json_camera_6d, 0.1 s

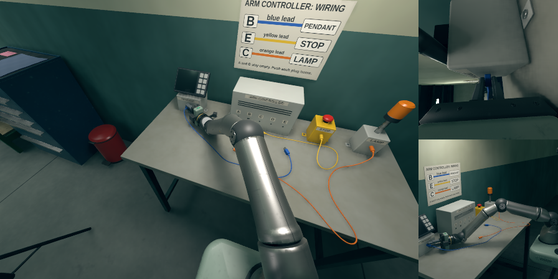R -124 -190 946, -62 -58 54, 1 68 74, 15. Base. Camera 630, 0 -68 -74
{"arm": {"position": [-0.124, -0.190, 0.946], "rotation": [0.787, -0.458, 0.413, 0.007, 0.676, 0.737], "gripper": 0.015}, "base": [0.000, 0.000, 0.000]}

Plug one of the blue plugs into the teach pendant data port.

{"arm": {"position": [-0.123, -0.190, 0.946], "rotation": [0.791, -0.454, 0.409, 0.007, 0.676, 0.737], "gripper": 0.030}, "base": [0.000, 0.000, 0.000]}
